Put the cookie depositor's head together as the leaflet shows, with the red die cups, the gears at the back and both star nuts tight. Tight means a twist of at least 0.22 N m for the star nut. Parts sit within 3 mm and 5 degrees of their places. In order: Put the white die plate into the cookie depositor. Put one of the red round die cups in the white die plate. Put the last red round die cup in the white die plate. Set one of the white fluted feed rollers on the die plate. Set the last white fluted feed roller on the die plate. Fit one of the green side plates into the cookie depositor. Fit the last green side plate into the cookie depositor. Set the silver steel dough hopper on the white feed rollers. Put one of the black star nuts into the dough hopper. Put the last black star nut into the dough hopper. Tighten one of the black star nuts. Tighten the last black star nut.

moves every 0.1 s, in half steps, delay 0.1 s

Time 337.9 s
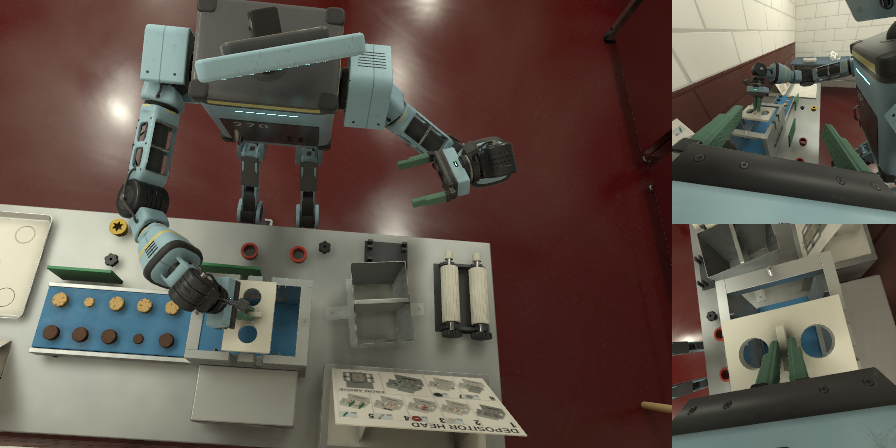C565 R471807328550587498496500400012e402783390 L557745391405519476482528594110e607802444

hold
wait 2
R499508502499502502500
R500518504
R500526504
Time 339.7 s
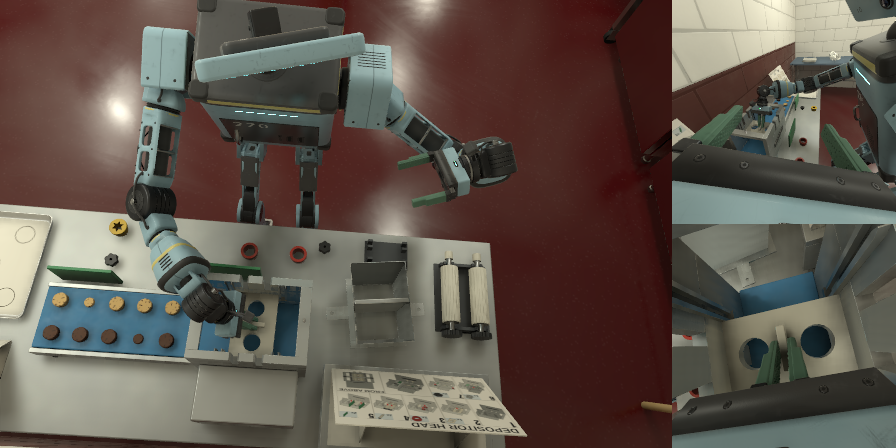C565 R471838328549587498495500400012e403795395 L557745391405519476482528594110e607802444

hold
hold
R500500500500500500540
R500500500500500500540
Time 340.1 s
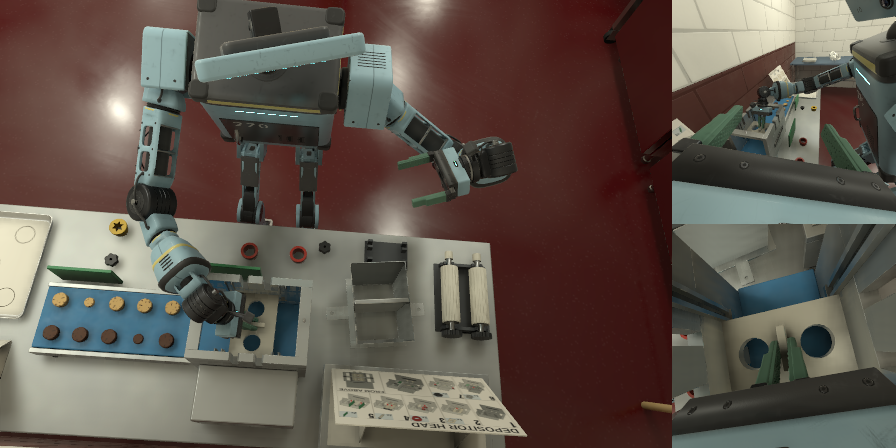C565 R471839329549587498495500400014e403795395 L557745391405519476482528594110e607802444

R500500500500500500540
R500500500500500500540
R500500500500500500535
hold
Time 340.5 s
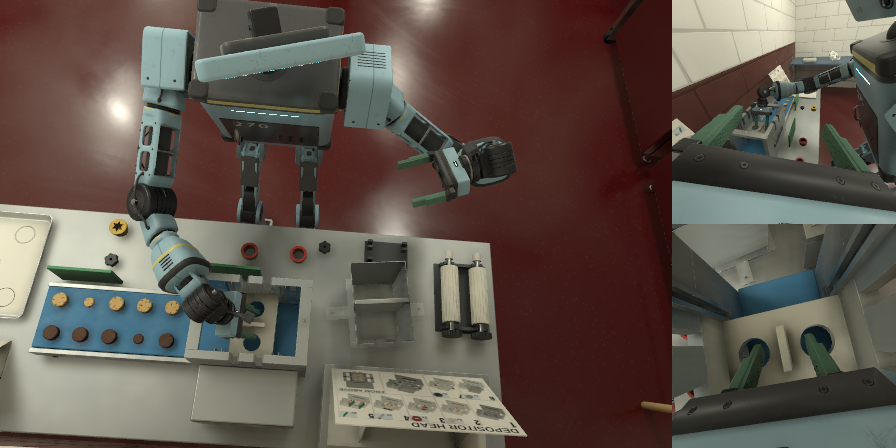C565 R471839329549587498495500400072e404795395 L557745391405519476482528594110e607802444

hold
hold
R500488500
R500466500
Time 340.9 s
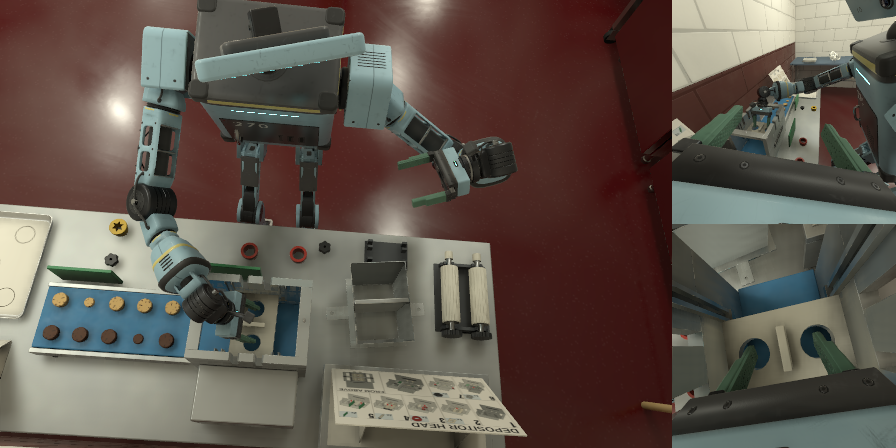C565 R471838329549587498495500400078e403795395 L557745391405519476482528594110e607802444

R502446501496502498500e490494498
R505434504490506494500
R508430508483508489500
R511424509479512483500
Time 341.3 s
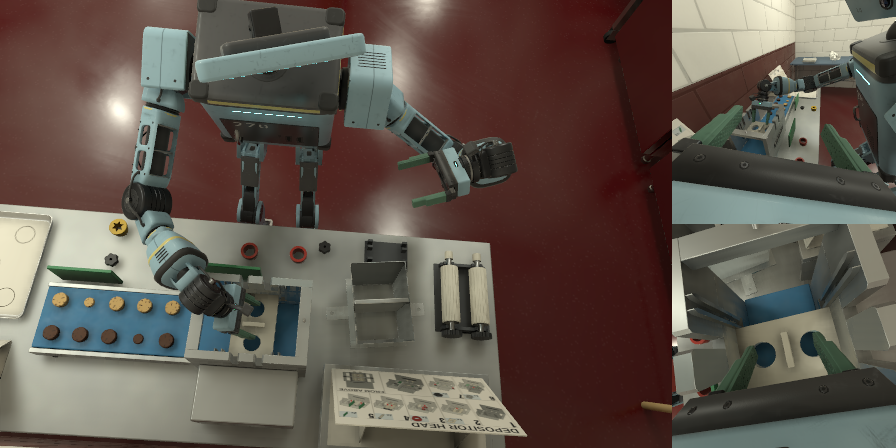C565 R472827329552585491492495400078e401795395 L557745391405519476482528594110e607802443

R517424516476514479500
R521428528476512479500
R525436549481510479500
R530456573487506479500
